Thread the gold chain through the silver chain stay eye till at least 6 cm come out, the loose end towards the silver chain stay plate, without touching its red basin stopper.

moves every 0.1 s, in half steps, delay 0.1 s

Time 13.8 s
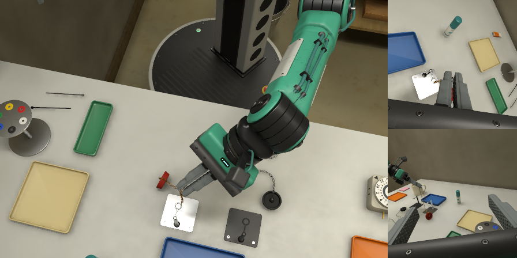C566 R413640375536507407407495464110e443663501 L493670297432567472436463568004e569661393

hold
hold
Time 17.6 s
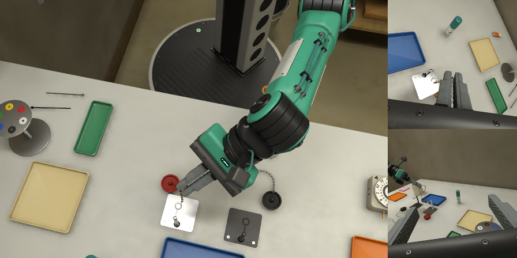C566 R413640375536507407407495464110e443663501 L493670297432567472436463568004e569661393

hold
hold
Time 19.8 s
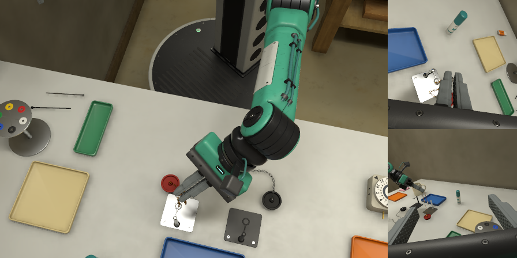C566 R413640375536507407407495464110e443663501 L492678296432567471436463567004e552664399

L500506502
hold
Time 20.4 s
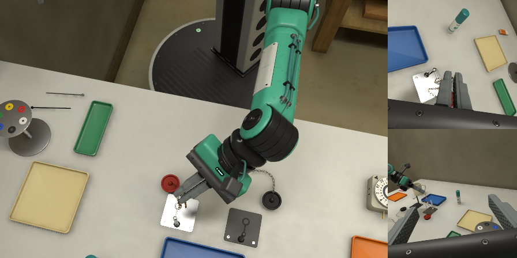C566 R413640375536507407407495464110e443663501 L491680296432567471436463567004e552664400

L500518502
L500526502
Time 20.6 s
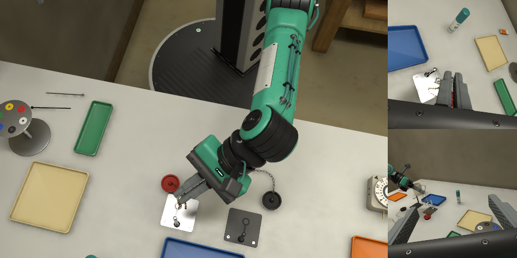C566 R413640375536507407407495464110e443663501 L491682296432567472436463567004e552664400

L500530502
L500534502
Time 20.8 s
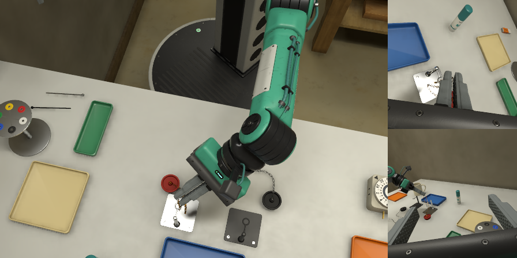C566 R413640375536507407407495464110e443663501 L491684296432567472436463567004e552664400

L500534502
L500530502
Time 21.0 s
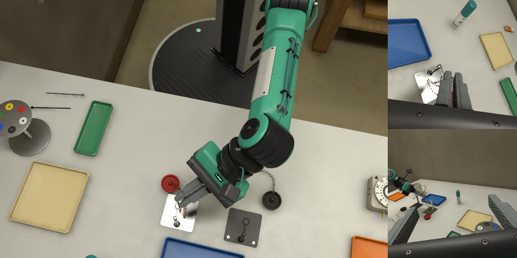C566 R413640375536507407407495464110e443663501 L491688296432567472436463567004e552664401

L502524502
L502516502
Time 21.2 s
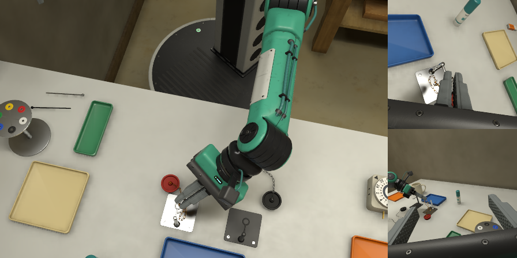C566 R413640375536507407407495464110e443663501 L491692296432567472436463567004e551665402

L500508502
L500502500
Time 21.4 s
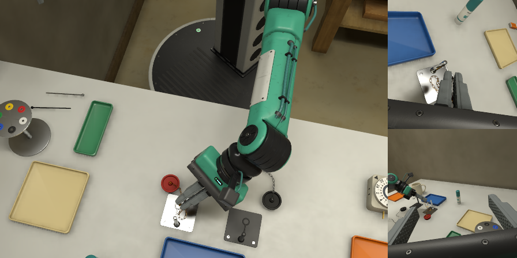C566 R413640375536507407407495464110e443663501 L491694296432567472436463567004e551665402

hold
L500498502
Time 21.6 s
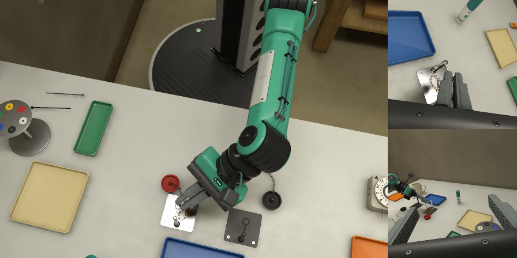C566 R413640375536507407407495464110e443663501 L491694296432567472436463567004e551665402

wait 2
L502498502500500500514
hold
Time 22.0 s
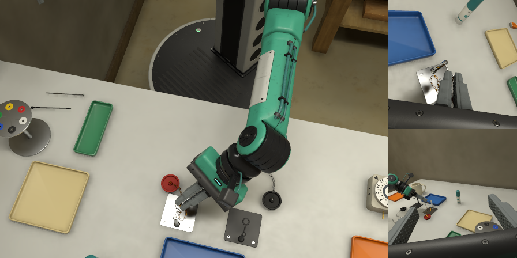C566 R413640375536507407407495464110e443663501 L491694296432567472436463567004e551665402

hold
L500496502
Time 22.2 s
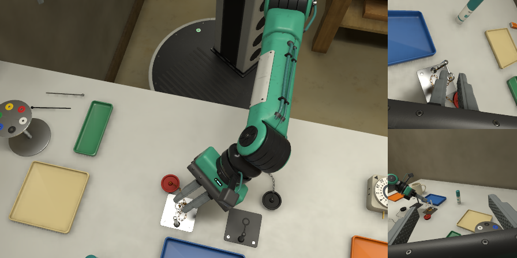C566 R413640375536507407407495464110e443663501 L491694296432567472436463567018e551665402

hold
L502492504
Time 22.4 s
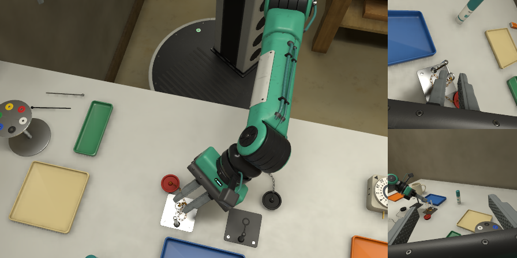C566 R413640375536507407407495464110e443663501 L491694296432567472436463567018e551665402

L504486504500500500522
L511470507
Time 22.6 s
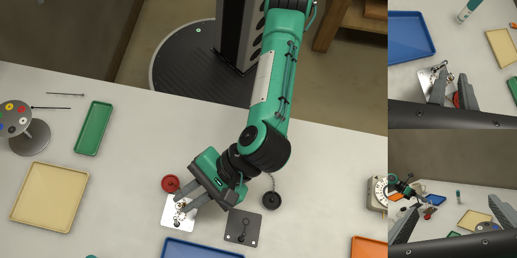C566 R413640375536507407407495464110e443663501 L491693296432567472436463567018e551665402

L519454510500500500540
L525438514498500500535
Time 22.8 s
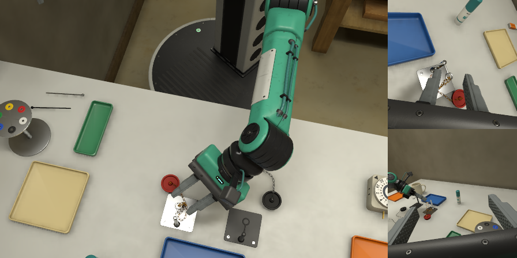C566 R413640375536507407407495464110e443663501 L492691296432567472436463567040e552665402

L530426515500502500540
L527432513500502500535e523498492
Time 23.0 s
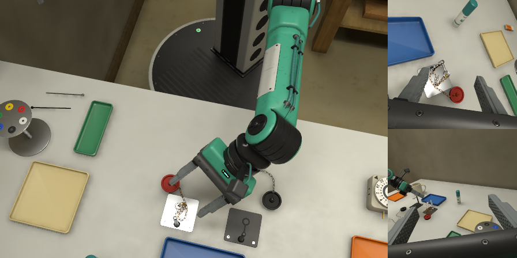C566 R413640375536507407407495464110e443663501 L495684297432567471436464567075e554665403

L521446510e519498492
L513468507
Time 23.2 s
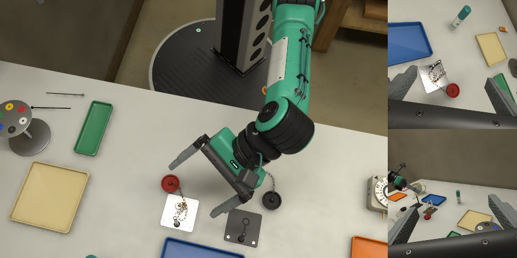C566 R413640375536507407407495464110e443663501 L498677299432567472436464568110e556664402

L504486504
hold
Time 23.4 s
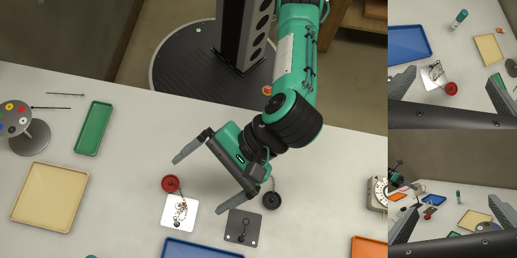C566 R413640375536507407407495464110e443663501 L500673299432567471436464568110e557664402

hold
hold
